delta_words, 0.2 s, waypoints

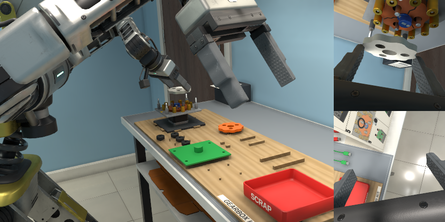R 108 89 404, 41 83 -38, -68 0 -73, 110. L 20 230 1128, 55 71 45, -63 0 77, 76. Base. Camera 378, -2 27 96, 100 8 0

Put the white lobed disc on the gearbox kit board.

R right 0 tipaway 0 L right 67 up 5 near 72 tipaway 0 close 10 B500500500
